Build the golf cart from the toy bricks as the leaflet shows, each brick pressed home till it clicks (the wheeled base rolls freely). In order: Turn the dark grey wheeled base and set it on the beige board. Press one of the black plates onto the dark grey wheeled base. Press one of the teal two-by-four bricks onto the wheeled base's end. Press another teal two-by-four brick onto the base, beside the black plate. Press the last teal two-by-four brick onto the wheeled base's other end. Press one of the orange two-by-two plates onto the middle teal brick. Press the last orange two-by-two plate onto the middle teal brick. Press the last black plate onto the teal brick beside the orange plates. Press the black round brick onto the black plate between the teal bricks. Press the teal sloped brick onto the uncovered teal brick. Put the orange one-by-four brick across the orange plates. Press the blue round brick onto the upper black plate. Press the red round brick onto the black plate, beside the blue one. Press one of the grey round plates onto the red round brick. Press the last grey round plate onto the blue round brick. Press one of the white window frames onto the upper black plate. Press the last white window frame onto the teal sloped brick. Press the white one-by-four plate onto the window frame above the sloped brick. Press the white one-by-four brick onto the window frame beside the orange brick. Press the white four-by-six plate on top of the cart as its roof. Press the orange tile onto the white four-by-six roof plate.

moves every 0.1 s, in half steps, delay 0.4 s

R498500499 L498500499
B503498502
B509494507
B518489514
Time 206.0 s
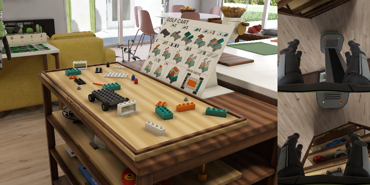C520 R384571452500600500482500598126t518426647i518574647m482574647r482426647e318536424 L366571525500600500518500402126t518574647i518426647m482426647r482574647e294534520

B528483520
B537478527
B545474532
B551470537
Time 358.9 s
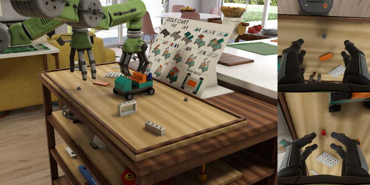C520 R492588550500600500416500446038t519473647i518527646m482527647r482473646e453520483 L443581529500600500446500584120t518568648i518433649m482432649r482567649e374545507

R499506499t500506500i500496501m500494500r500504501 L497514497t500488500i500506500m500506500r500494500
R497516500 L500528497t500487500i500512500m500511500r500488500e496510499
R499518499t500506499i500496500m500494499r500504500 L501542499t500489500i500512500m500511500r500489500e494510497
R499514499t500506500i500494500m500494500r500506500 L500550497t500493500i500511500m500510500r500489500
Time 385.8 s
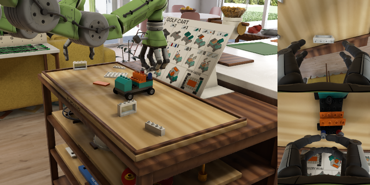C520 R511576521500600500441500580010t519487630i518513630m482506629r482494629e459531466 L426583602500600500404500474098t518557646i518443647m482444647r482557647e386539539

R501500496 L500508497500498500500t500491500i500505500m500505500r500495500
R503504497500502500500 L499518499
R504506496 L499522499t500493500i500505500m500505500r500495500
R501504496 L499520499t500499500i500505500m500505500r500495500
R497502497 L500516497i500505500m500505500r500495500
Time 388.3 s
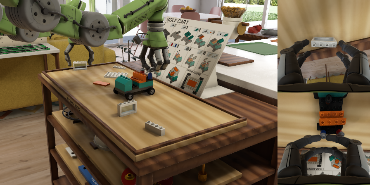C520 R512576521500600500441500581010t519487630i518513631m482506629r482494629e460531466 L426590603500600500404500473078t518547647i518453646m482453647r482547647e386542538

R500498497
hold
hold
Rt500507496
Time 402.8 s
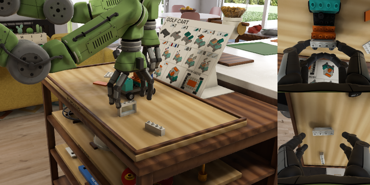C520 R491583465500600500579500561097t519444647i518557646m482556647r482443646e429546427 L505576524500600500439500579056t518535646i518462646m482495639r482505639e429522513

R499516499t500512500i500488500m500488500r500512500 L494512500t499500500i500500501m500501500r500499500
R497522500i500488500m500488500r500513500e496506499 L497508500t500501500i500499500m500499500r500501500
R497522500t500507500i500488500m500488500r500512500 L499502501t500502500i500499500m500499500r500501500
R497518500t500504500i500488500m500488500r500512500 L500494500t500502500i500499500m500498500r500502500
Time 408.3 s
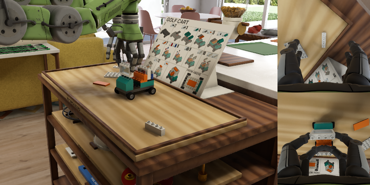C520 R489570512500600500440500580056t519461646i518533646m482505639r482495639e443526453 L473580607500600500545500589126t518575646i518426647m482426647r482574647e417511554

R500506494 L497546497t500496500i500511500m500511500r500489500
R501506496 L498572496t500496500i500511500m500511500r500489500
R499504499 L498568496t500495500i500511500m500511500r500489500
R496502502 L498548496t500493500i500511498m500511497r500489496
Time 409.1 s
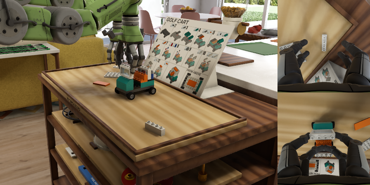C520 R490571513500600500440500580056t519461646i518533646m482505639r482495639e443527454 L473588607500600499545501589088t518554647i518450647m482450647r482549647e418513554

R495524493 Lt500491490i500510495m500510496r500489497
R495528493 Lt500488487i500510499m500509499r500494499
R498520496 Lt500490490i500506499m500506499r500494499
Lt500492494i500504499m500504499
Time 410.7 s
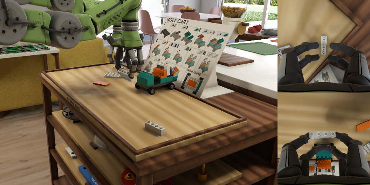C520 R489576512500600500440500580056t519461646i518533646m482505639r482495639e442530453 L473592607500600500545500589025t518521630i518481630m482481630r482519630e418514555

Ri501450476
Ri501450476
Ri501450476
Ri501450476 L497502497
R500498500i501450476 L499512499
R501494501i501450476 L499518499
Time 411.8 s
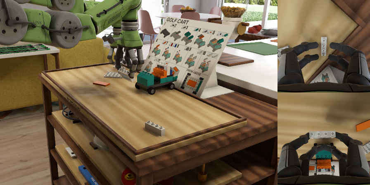C520 R489575513500600500440500580056t519461646i518533646m482505639r482495639e443530453 L473594607500600500545500589026t518521631i518479630m482479631r482520631e418514555

Ri501450476 L497502494r500501501
Ri502450476 Lr500501501
Ri501450476 Lr500502501
Ri501450476
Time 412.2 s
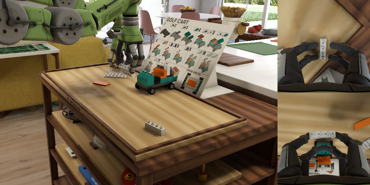C520 R489571513500600500440500580056t519461646i518533646m482505639r482495639e443527454 L474598608500600500545500589026t518521631i518479630m482479631r482520630e419514556

R500498497i501450476 Lr500503502
Lr500504502
Lr500504503
hold
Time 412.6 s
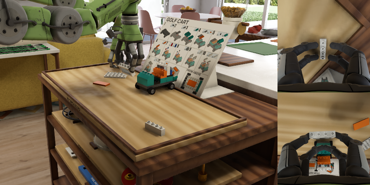C520 R489570513500600500440500580056t518461646i518533646m482505639r482495639e443527454 L474598608501600500545500590026t518521631i518479630m482479631r482519629e419514556

Lr500505503
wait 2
R499516499 Lr500506503
R499540501
R496564504
R496580504 Lr500506503
R496574502 Lr500507504
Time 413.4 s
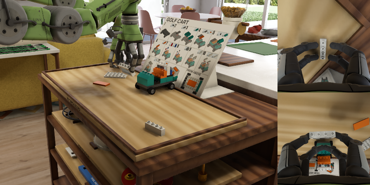C520 R489570513500600500440500580056t518461646i518533646m482505639r482495639e443527454 L474598608501600500545499590026t518521631i518479630m482479631r482519630e419514556

R497554500
R499528499
hold
Lr500508504
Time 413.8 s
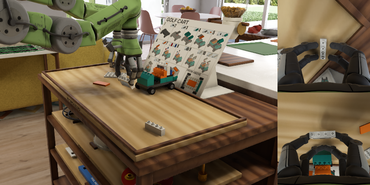C520 R488585514500600499440501580056t518461646i518533646m482505639r482495639e443534454 L474598608501600500545499590026t518521631i518479630m482479631r482520630e419514556

hold
R500500500
hold
Rt501523495i500467489m500489494r500511494 Lr500508504
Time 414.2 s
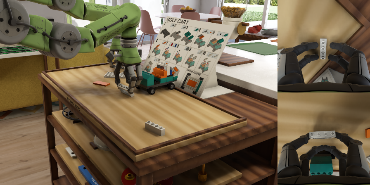C520 R488590514500600500440500580056t518461646i518533646m482505639r482495639e442537453 L474598607501600500545499590026t518521631i518479630m482479631r482520630e419514556

R501498499t500504499i500494499m500498499r500502499 Lr500509504
Rt500499500i500501500m500501500r500499500
Rt499499500i500501500m500501500r500499500
R499498499t500498500i500501500m500501500r500499500
Rt500498500i500501500m500502500r500498500
Rt500493500i500506500m500513503r500487503 Lr500510504
Rt500488500i500512500m500528505r500472505
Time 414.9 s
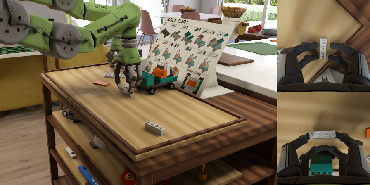C520 R488590514500600500440500580060t518459646i518535647m482506640r482494640e442537453 L474598607501600500545499590026t518521631i518479630m482479631r482520631e419514556

Rt501491500i500509500m500532506r500468506
Rt501497501i500504500m500525504r500474504
R501494499t501503501m500515502
R501480499t500505500m500507500r500493500 Lr500510504
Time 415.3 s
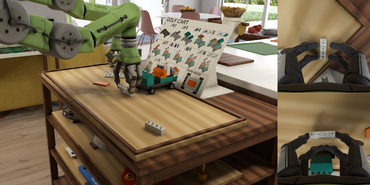C520 R488590514500600500440500580065t518456646i518537647m482510641r482490640e442537453 L474598607501600500545499590026t518521631i518479630m482479631r482520631e419514556

R500468500t500505500
R500464500t500504500r500498500 Lr500511504
R499472499t500503500m500501500
R500484497
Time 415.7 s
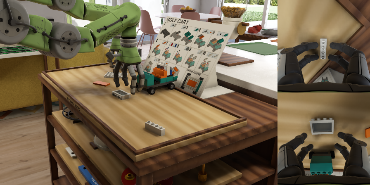C520 R488589514500600500440500580081t519449647i518546647m482541647r482458647e442537453 L474598607501600500545499589026t518521631i518479630m482479631r482520631e419514556

hold
R500500500
hold
R507498504t500496500i500504500m500505500r500495500
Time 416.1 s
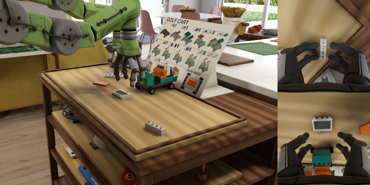C520 R488583514500600500440500580075t519454647i518545647m482544646r482455647e442534454 L474598607501600500545499589026t518521631i518479630m482479631r482521631e419514556

R523494513t500490500i500510500m500510500r500490500
R544490526t500489500i500511500m500511500r500488500
R565488538m500508500r500492500
R580486546
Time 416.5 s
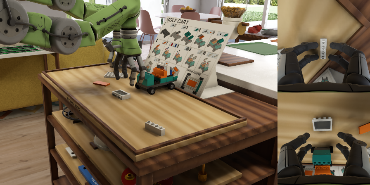C520 R488582514500600500440500580074t519455647i518545647m482545647r482455647e442534454 L474598607501600500545499589026t518521631i518479630m482479631r482521631e419514556

R584486550
R576490545
R552504532 L496502496
R529512516
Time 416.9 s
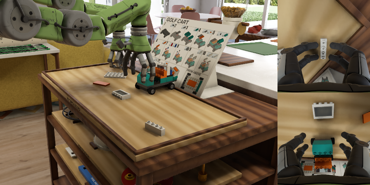C520 R499580520499600499440500580096t519444647i518556647m482556647r482444647e449530460 L474598607501600500545499589026t518521631i518479630m482479631r482521631e419514556

R513510507
R504504501
hold
hold
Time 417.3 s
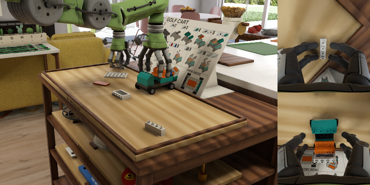C520 R512580529499600499440500580097t519443647i518556647m482556647r482444647e461519471 L474598608501600500545499589026t518521631i518479630m482479631r482521630e419514556

hold
hold
hold
R500500500 Lr500510505
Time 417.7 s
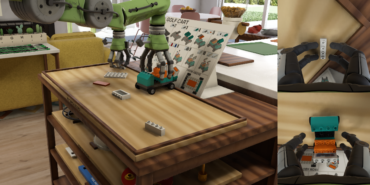C520 R514581529500600500440500580097t519443647i518556647m482556647r482444647e462519472 L474598607501600500545499589026t518521631i518479630m482479631r482521630e419514556

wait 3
R499512501t500507500i500496500m500496500r500504500
R497522503t500513500i500490500m500491500r500510500
R499526501t500513500i500489500m500489500r500512500
R500522500i500488500m500489500r500512500 Lr500509504
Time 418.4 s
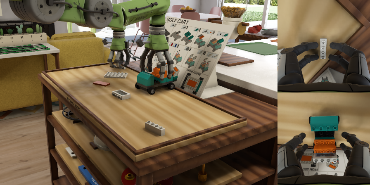C520 R514581529500600500440500580097t519443647i518556647m482556647r482444647e462519472 L474598607501600500545499589026t518521631i518479630m482479631r482521631e419514556

R500520500i500488500m500488500r500512500
R500520500t500502500i500488500m500488500r500512500
R501518499t500504500i500488500m500488500r500512500
R500514497t500506500i500497500m500493500r500503500
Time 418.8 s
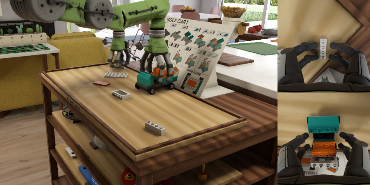C520 R513585530500600499440500580078t519454647i518549647m482549647r482451647e462520472 L474597607501600500545499589026t518521631i518479630m482479631r482521631e419514556

R500510497t500511500i500501500m500501500r500499500
Rt500505500i500499500m500499500r500501500
Rt500511498i500480496m500480496r500520496
R496502499t500522494i500461488m500461488r500537489
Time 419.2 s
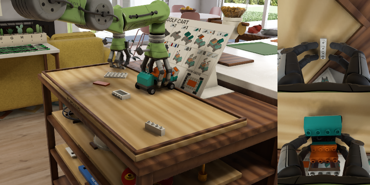C520 R513589530500600500440500580062t519459647i518537647m482538647r482462647e463521472 L474597607501600500545499589026t518521631i518479630m482479631r482521631e419514556

R486494498500504500500t500532489i500450479m500450479r500547481
R473488497500506500500i500452480m500452480
R460488499501506499500
R455496499500508500500
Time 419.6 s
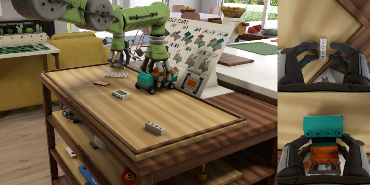C520 R514590530500600500440500580059t519463647i518538647m482538647r482463647e463521472 L474597607501600500545499589026t518521631i518479630m482479631r482521631e419514556

R462504500500508500500
R474510498
R486508498
Re502490504 Lr500509504
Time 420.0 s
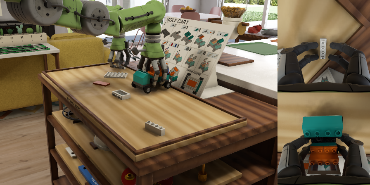C520 R509588530500600500443500582057t519463646i518536646m482536646r482463646e459525470 L474598608501600500545499589026t518521631i518479630m482479631r482521631e419514556

R500500500
hold
hold
hold
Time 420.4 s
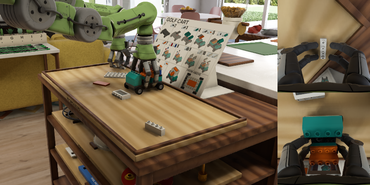C520 R502590530501600500446500584057t519463646i518536646m482536646r482463646e455529469 L474597607501600500545499589026t518521631i518479630m482479631r482521631e419514556

R500500500500502500500t500518496i500472493m500472493r500528493 L496504496t500495500i500505500m500505500r500498501
R500498500t500502500i500497500m500497500r500503500 L496506496r500496500
Rt500499500i500501500m500501500r500499500 Lt500495500m500505500r500495500
Rt500499500i500501500m500501500r500499500 Lt500497500i500505500m500505500r500495500
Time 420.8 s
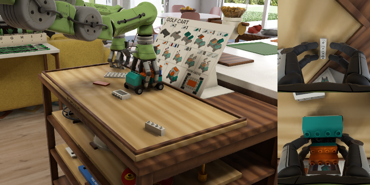C520 R503590530500600500446500584057t519463646i518536646m482536646r482463646e455528469 L474597607501600500545499589026t518521631i518479630m482479631r482521631e419514556

Rt500499500i500502500m500502500r500499500 Lt500497500i500505500m500505500r500496501
R497496497t500498500i500502500m500502500r500499500 Li500505500m500505500r500496501
R497476497t500493500i500509500m500508500r500493500 Lt500497500i500505500m500505500r500497501
R497452497500498500500t500486500i500513500m500513500r500486500 L494502492t500501499i500501499m500501499r500500501
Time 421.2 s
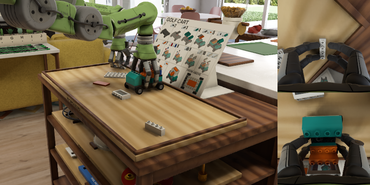C520 R503590530500600500447500585061t519460646i518538647m482538647r482461647e455528469 L474598608501600500545499590016t518516631i518484630m482485631r482516629e419514556

R500428497500488500500t500484500i500517500m500517500r500483500 L494498492t500498498i500505497m500505497r500495498
R498418496499474501500t500489500r500488500 L494492492
R497426494500442500500 L495482493t500496498i500506497m500507497r500494497
R491444489500412500500t500499500 L497472494t500495498i500507497m500508496r500493497
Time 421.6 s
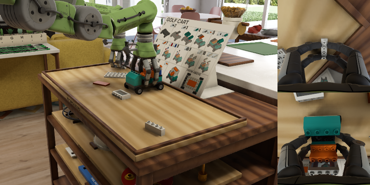C520 R502587530500600500447500585070t519456647i518542647m482542647r482457647e455527469 L474598608501600500545499590011t518514631i518488631m482488631r482514630e419514556

R486460482499398501500 L495470493r500492496
R483470477499398501500 L495470493t500494497i500508496m500509495r500491495
R478482474499398501500 Li500509495m500510495r500490495
R478492474499396499500 L497492494t500493496i500510494m500511494r500489494
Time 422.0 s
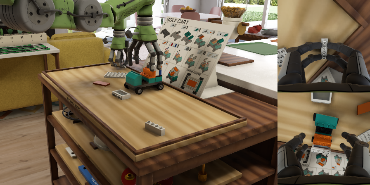C520 R502572530501600501423500564098t519443647i518557647m482557647r482443647e455521469 L474596608500600500545500590010t518514630i518488630m482488631r482514630e419514556

R478500474499396499500
R478504474500396500500 Lt500492495i500512493m500512493r500488493
R478506474499396501500
R479508473499398501500 Lt500491495i500513492m500514492r500486492
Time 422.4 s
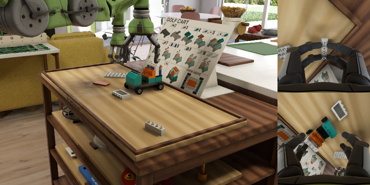C520 R498566526500600500400500495098t519443647i518557647m482557647r482443647e452517465 L473592607500600500545500589010t518514631i518488630m482488631r482514631e418515555

R479508473500398500500
R478510474500396500500 Lt500490494i500514491m500515491r500485491
R476512473500396500500
R476514473500398500500e484514479
